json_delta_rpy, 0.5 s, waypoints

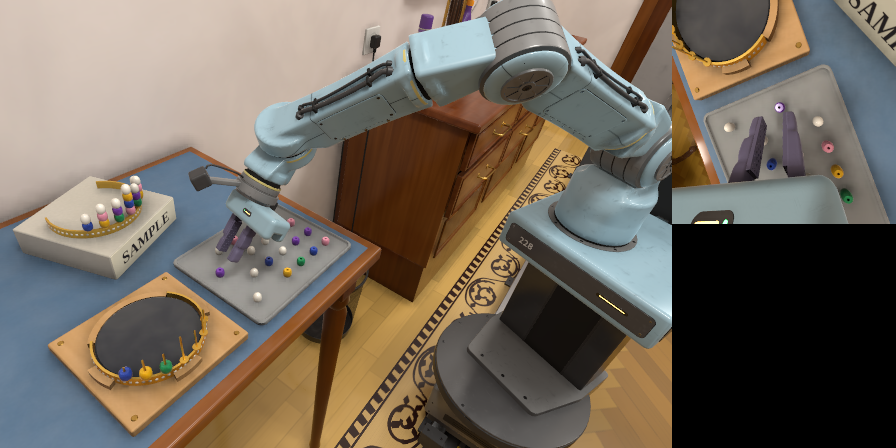R 731 -236 834, 58 11 -81, 18 -98 0, 21. Camera 905 257 1289, -49 -62 -61, -83 55 10

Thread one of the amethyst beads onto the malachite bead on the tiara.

{"arm": {"position": {"x": -0.9, "y": -4.0, "z": -4.8}, "rotation": {"roll": 0.0, "pitch": 0.1, "yaw": 0.0}}}
